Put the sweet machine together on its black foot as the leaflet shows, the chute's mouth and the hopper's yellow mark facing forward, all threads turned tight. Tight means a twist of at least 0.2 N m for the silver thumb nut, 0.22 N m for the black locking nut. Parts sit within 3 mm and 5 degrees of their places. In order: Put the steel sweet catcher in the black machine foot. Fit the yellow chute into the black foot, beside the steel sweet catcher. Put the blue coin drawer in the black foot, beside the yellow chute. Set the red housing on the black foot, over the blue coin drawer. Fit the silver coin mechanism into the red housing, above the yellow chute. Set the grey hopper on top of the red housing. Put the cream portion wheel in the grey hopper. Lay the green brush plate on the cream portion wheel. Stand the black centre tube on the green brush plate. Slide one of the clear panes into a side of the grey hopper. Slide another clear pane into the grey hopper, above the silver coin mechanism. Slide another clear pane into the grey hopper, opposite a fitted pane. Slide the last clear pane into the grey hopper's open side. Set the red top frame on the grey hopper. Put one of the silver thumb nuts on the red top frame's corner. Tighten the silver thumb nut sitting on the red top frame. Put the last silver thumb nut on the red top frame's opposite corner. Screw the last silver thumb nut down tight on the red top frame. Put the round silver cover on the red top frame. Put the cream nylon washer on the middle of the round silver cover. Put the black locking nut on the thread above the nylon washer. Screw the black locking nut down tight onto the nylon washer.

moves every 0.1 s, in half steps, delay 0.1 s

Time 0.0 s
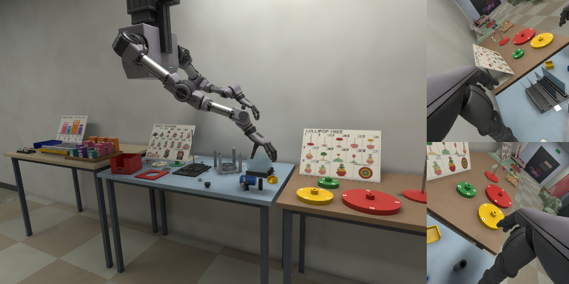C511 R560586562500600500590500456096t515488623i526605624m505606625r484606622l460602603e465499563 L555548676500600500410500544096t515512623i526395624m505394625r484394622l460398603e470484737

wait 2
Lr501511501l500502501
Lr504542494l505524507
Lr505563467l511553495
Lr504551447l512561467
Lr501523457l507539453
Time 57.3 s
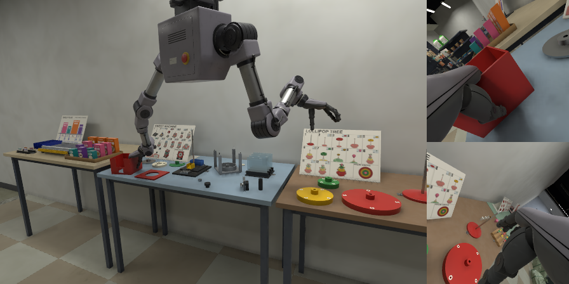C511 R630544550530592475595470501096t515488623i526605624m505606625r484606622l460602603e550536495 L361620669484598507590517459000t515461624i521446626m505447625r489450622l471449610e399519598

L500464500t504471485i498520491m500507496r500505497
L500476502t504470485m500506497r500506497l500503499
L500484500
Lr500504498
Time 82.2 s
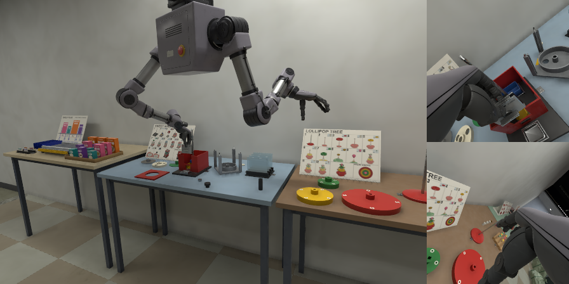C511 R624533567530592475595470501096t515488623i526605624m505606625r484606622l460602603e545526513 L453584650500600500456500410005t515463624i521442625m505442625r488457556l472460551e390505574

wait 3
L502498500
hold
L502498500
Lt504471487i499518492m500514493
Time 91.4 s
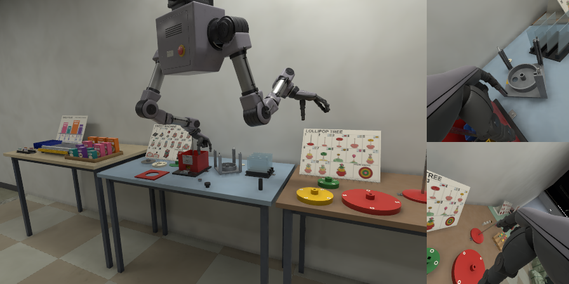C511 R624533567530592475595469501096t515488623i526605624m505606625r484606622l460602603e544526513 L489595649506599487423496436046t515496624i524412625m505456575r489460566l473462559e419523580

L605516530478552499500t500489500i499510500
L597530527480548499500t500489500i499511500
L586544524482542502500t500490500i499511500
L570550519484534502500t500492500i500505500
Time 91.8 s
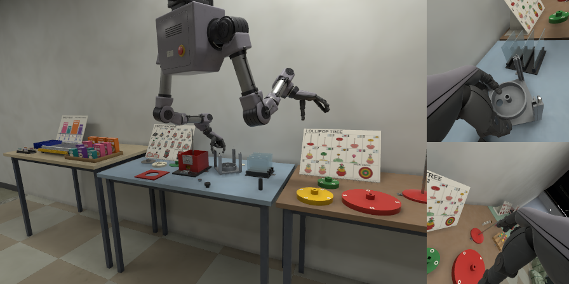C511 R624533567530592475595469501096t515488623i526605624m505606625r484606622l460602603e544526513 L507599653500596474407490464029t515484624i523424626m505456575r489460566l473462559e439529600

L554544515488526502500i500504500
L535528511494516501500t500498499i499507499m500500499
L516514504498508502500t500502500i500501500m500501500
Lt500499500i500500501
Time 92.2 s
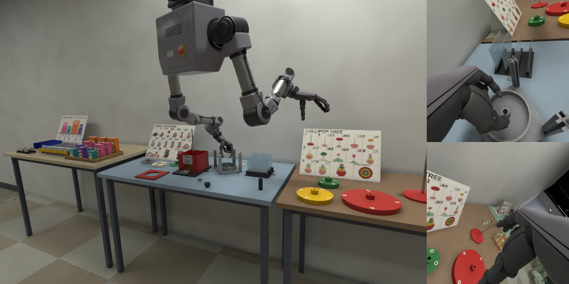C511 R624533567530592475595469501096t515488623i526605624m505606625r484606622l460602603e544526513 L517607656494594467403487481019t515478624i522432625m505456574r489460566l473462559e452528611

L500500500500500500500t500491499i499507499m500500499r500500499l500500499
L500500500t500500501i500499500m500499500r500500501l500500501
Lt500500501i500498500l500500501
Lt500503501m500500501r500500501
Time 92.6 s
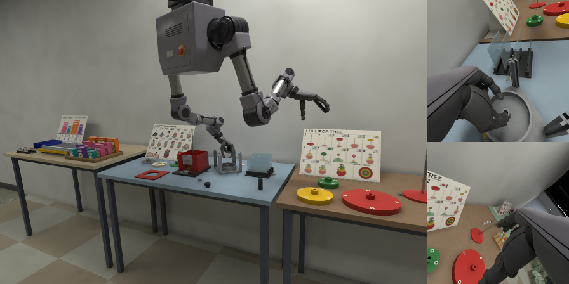C511 R624533567530592475595470501096t515488623i526605624m505606625r484606622l460602603e545526513 L518607656493594467403487482018t515477625i522431625m505456574r489460566l473463560e452528611

hold
Ll500500499
L500508500
L500526498
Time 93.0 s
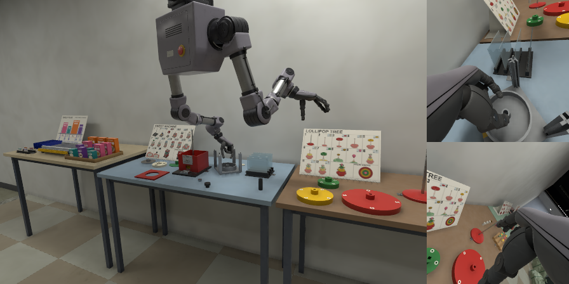C511 R624533567530592475595470501096t515488623i526605624m505606625r484606622l460602603e545526513 L517609656493594467403487482018t515477625i523430626m505456575r489460566l473462559e452528611

L500540498
L500546498
L500548500
L500546500
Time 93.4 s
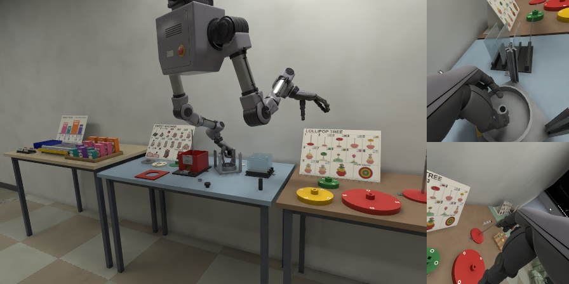C511 R624533567530592475595469501096t515488623i526605624m505606625r484606622l460602603e544526513 L517617655493594466403487482019t515477625i523430626m505456575r489460566l473462559e456527614

L500534502
L500518502
hold
hold
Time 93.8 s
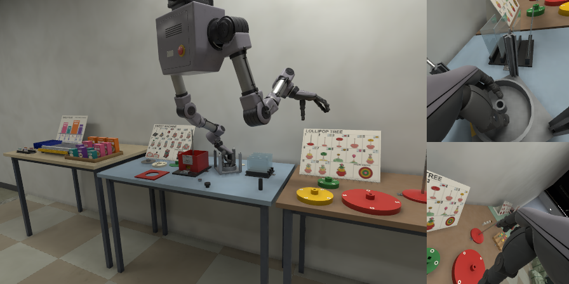C511 R624533567530592475595470501096t515488623i526605624m505606625r484606622l460602603e544526513 L517622655493594467403487482019t515477625i523430626m505456575r489460566l473462559e459526617

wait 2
Lt500496500i500504500
Lt500494500i499506500
Lt500494500
Lt500494500i499506500
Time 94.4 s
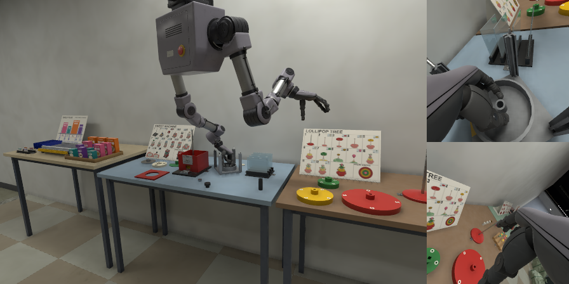C511 R624533567530592475595470501096t515488623i526605624m505606625r484606622l460602603e545526513 L517622655493594467403487482012t515473625i522434626m505456575r489460566l473462559e459526617

Lt500495500i500506500
Lt500494500i500506500
Lt500497499i500504499
Lt501488496i499512495m500500498r500500498l500500499
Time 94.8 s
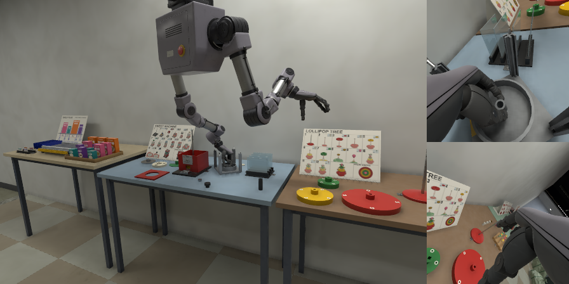C511 R624533567530592475595470501096t515488623i526605624m505606625r484606622l460602603e545526513 L517622655493594467403487482006t515469625i522439626m505456575r489460566l473462559e459526617

Lt502479492i498520491m500500497r500500497l500500497
Lt503475490i498524489m500500497r500500497
L500488502500498500500m500500497r500500497
L496460501500494500500t505477491m500500497r500500497l500500498
L490432501500490500500i498524489m500500497r500500497l500500498
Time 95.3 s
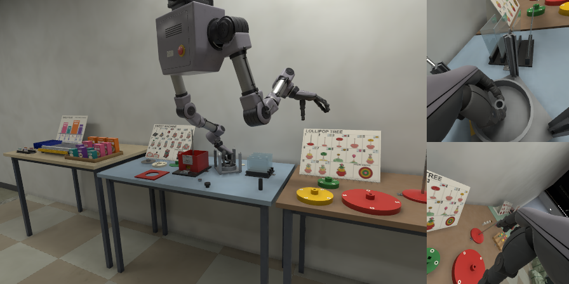C511 R624533567530592475595470501096t515488623i526605624m505606625r484606622l460602603e545526513 L517619656494594467403487480002t511465624i522440625m505456570r489460562l473462556e456527614

L482408502500482500500t508478492m500500497r500500497l500500498
L479400505500474500500m500500497r500499497l500499498
L477398505498472500500
L479400505498474500500m500500497r500499498l500499498
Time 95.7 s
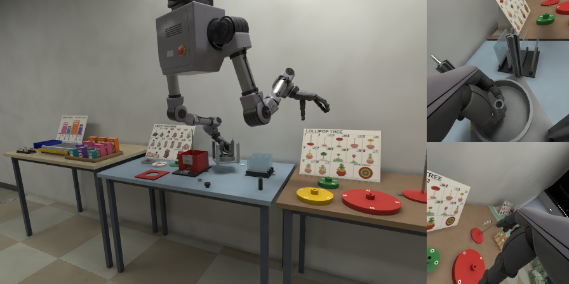C511 R624533567530592475595470501096t515488623i526605624m505606625r484606622l460602603e545526513 L513601656499594466407486466003t512466624i522440625m505456567r489460559l473462554e442529604

L477398505500474500500
L477400505500474500500
L477398503498472500500t507477491m500499498r500499499l500499499
L479400505498472500500
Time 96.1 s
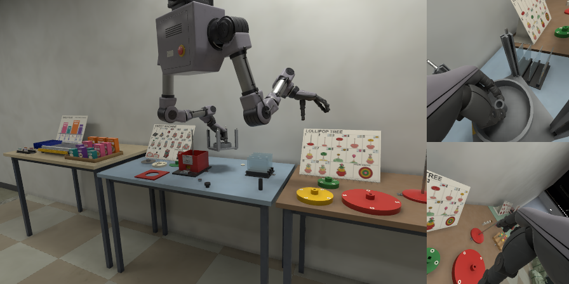C511 R624533567530592475595470501096t515488623i526605624m505606625r484606622l460602603e545526513 L508580657505594467416486448003t513466624i522440625m505456564r488459557l473461552e432528599

L477398505500474500500
L477400505500474500500
L477396505498472500500
L477404505498472500500
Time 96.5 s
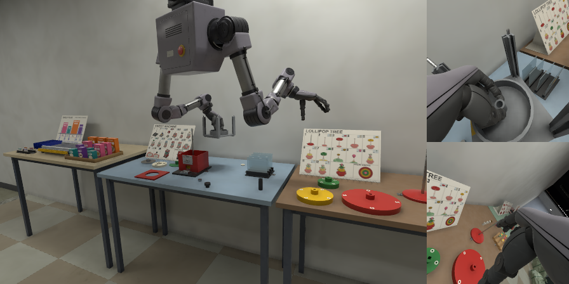C511 R624533567530592475595470501096t515488623i526605624m505606625r484606622l460602603e545526513 L504558658512594469428487432003t514466624i522440625m505455563r488458556l472460551e425527599

L475418505500470500500
L471438504500466500500
L469460504500464500500
L469480506500464500500
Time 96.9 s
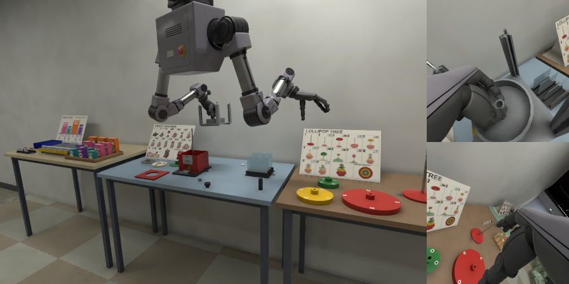C511 R624533567530592475595470501096t515488623i526605624m505606625r484606622l460602603e545526513 L498542659520594472446487417003t514466624i522440625m505455563r488458556l472460551e422526598

L469492504500464500500
L469496504500464500500
L469498504500464500500
L469500504500462500500
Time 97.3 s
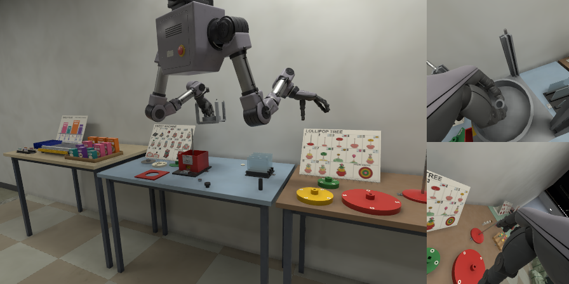C511 R624533567530592475595470501096t515488623i526605624m505606625r484606622l460602603e545526513 L491541660527594479474487404003t514466624i522440625m505455563r488458556l472460551e420525592

L469500504500462500500
L467500504500462502500
L467498506500464502500t508477491r500499499l500499499
L469498504500464500500
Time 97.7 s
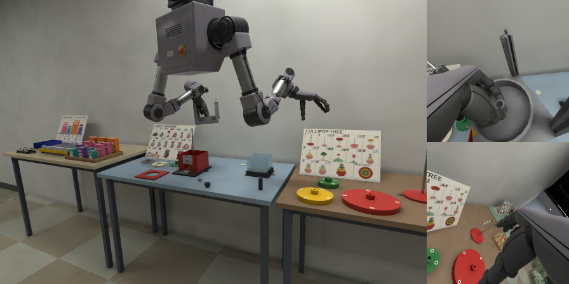C511 R624533567530592475595470501096t515488623i526605624m505606625r484606622l460602603e545526513 L484541661532594487501486401003t514466624i522440625m505455563r488458556l472460551e420525585

L469500504500464500500
L471500504500464500500
L471502504500462500500
L469504502500462502500
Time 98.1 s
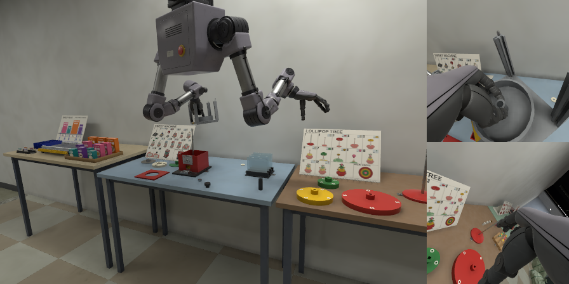C511 R624533567530592475595470501096t515488623i526605624m505606625r484606622l460602603e545526513 L478541662535594496528486405004t517467624i522440625m505455563r488457555l472459551e421524581

L469506504500462502500t504477491
L471506504502464500500
L469508504502464500500
L469510502500462500500
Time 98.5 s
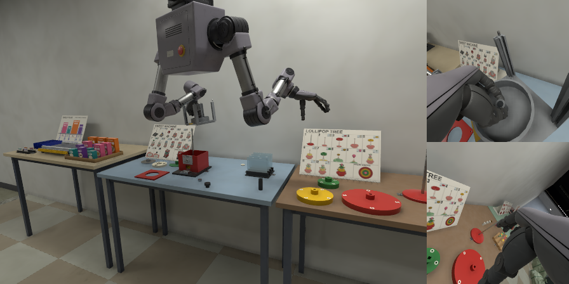C511 R624533567530592475595470501096t515488623i526605624m505606625r484606622l460602603e545526513 L472543663534594506553486416004t516467624i522440625m505455563r488457555l472459550e422524578

L471508504500462500500
L471508504500462502500
L471508504500464502500
L471508506500464500500
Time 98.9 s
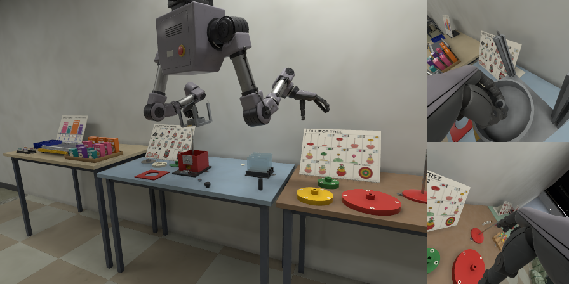C511 R624533567530592475595470501096t515488623i526605624m505606625r484606622l460602603e545526513 L466545664531594514572486432004t516467624i522440625m505455563r488457555l472459550e423524579

L469510506500462500500
L473508504500468500500
L486502502500482500500
L496500499t503477491
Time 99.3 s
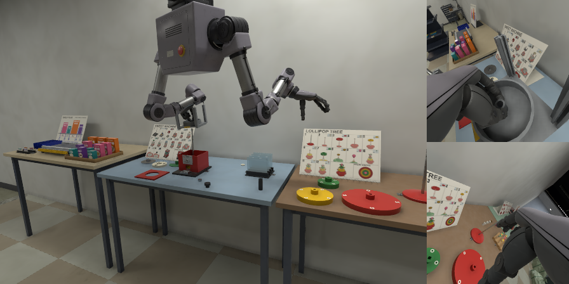C511 R624533567530592475595470501096t515488623i526605624m505606625r484606622l460602603e545526513 L460547666527594521586486451004t516467624i522440625m505455563r488457555l472459550e421524582

L502498500500500502500
hold
hold
L498498500
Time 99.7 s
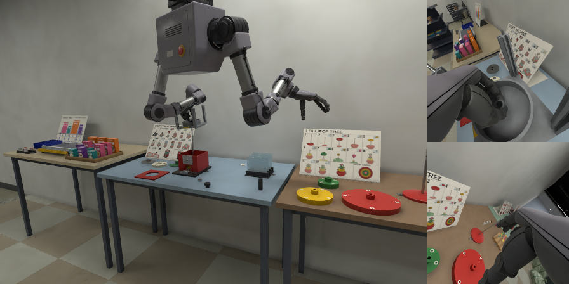C511 R624533567530592475595470501096t515488623i526605624m505606625r484606622l460602603e545526513 L460547666526594521587487452003t513466624i522440625m505455563r488457555l472459550e422525582

hold
Lt507477491
hold
hold
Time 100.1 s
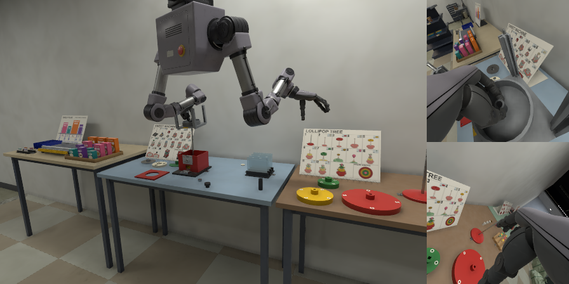C511 R624533567530592475595470501096t515488623i526605624m505606625r484606622l460602603e545526513 L460547665526594521587487452003t514466624i522440625m505455563r488457555l472459550e422524582

L500500500500500502500
L502504502497498506500
L506506503497498508500
L505508505497498510500
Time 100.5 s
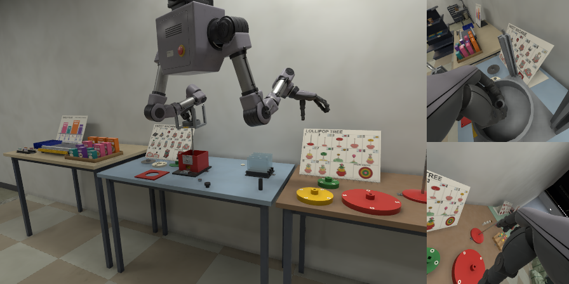C511 R624533567530592475595469501096t515488623i526605624m505606625r484606622l460602603e544526513 L460548666523595520587489453003t515466624i522440625m505455563r488457555l472459550e424525582

L504508503497498508500
L502508502
L498510500
L498510500
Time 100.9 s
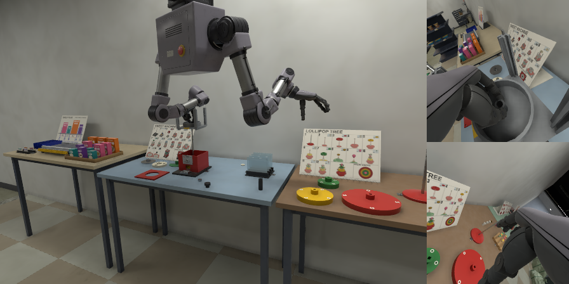C511 R624533567530592475595469501096t515488623i526605624m505606625r484606622l460602603e544526513 L461550666520596519588491453004t515466624i522440625m505455563r488457555l472459550e427526583

L500508500
L500508500
L498510500
L500510500
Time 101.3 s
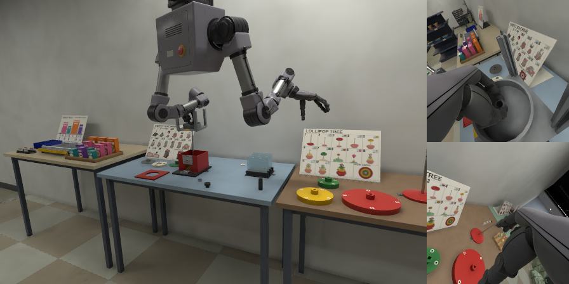C511 R624533567530592475595470501096t515488623i526605624m505606625r484606622l460602603e545526513 L461553666520596519588491453003t515466624i522440625m505455563r488457555l472459550e426526582

L500508500
L500508500
L500508500
L500508500
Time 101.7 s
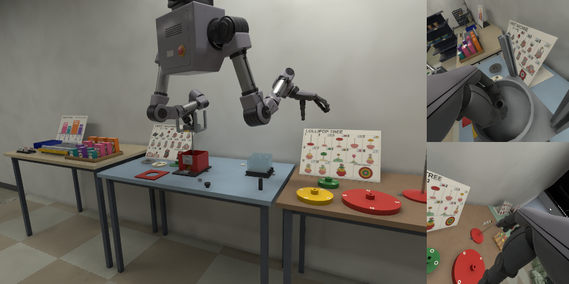C511 R624533567530592475595470501096t515488623i526605624m505606625r484606622l460602603e545526513 L461556666520596519588491453003t515466624i522440625m505455563r488457555l472459550e426525581

L500510500
L500510502
L500508500
L500508500
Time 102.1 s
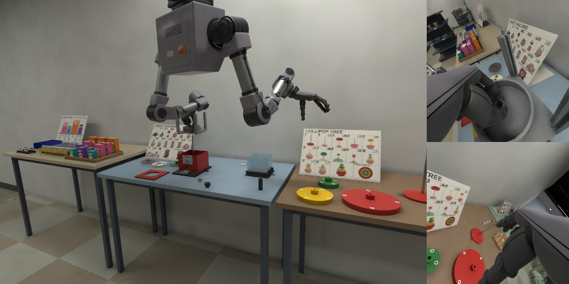C511 R624533567530592475595470501096t515488623i526605624m505606625r484606622l460602603e545526513 L461558666520596519588491453003t515466624i522440625m505455563r488457555l472459550e425525581

L500510500
L500508500
L500508500
L498510500
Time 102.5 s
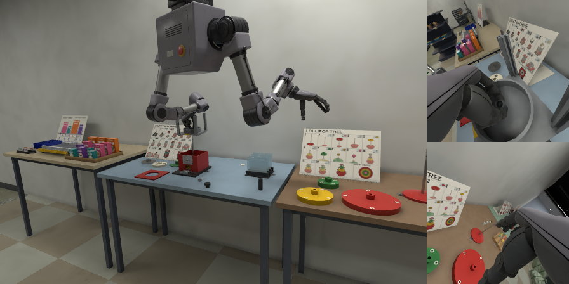C511 R624533567530592475595470501096t515488623i526605624m505606625r484606622l460602603e545526513 L461560666520596519588491453003t515466624i522440625m505455563r488457555l472459550e425525580

L500510500
L500508500
L500506500
hold
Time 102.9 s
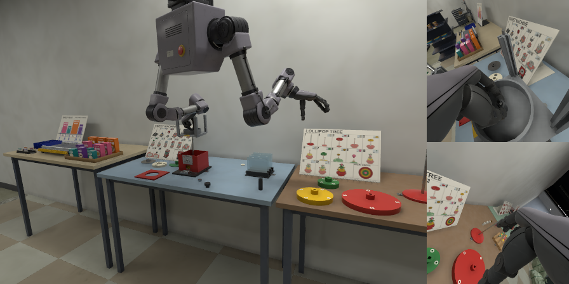C511 R624533567530592475595470501096t515488623i526605624m505606625r484606622l460602603e545526513 L461562666520596519588491453004t515466624i522440625m505455563r488457555l472459550e425525580

hold
hold
L500524500
L500550500
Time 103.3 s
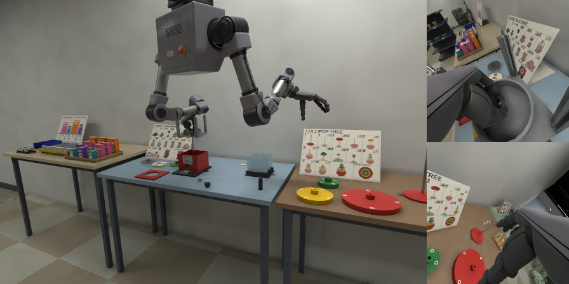C511 R624533567530592475595470501096t515488623i526605624m505606625r484606622l460602603e545526513 L461563666520596519588491453003t515466624i522440625m505455563r488457555l472459550e425525580

L500566500
L500568500
L500572500
L500570500
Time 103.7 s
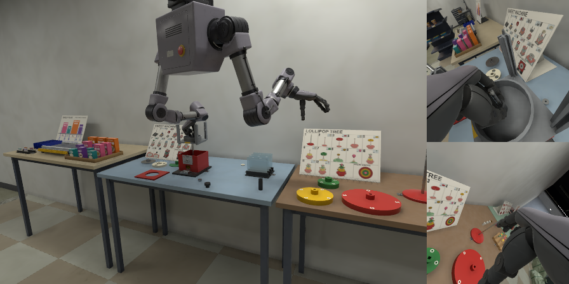C511 R624533567530592475595470501096t515488623i526605624m505606625r484606622l460602603e545526513 L461578666519596519588491454004t515466624i522440625m505455563r488457555l472459550e425525580

L500560500
L500548500
L500526500
L500508500
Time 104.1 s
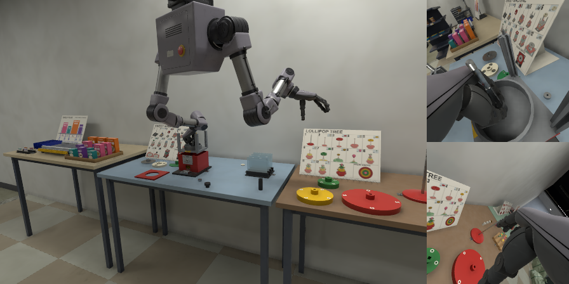C511 R624533567530592475595469501096t515488623i526605624m505606625r484606622l460602603e544526513 L461590666519596519588491454004t515466624i522440625m505455563r488457555l472459550e426525581

hold
hold
hold
hold
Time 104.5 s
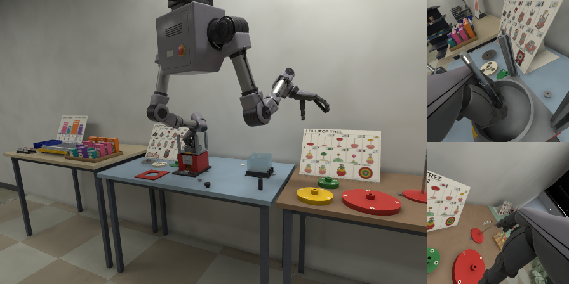C511 R624533567530592475595470501096t515488623i526605624m505606625r484606622l460602603e545526513 L461590666520596519588491454004t515466624i522440625m505455563r488457555l472459550e426525581

hold
L500500500500502500500
L500504500500508500500
L500508500500510500500
L498510500
L500510502
